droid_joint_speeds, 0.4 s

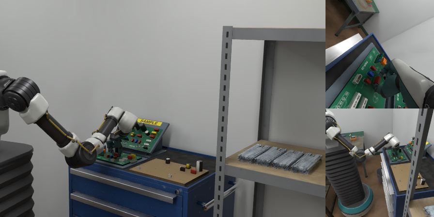R joints 29 23 88 57 -88 -75, 561 -285 22, 34 -4 -94, 24 97 5, 11, tips 16 29 124, 16 66 125, 6 44 64, -10 42 57, -22 42 52. Torso joints 452. Base. Camera -1160 -1129 590, 93 33 -18, 34 -94 3

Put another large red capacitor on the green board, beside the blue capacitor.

[0.00, 0.00, -0.01, 0.00, 0.00, -0.01, 0.90, -0.003, -0.022, 0.004, -0.002, 0.016, 0.004, 0.000, 0.000, 0.000, 0.000, 0.000, 0.000, 0.000, 0.000, 0.000, 0.000, 0.000, 0.000, 0.000]
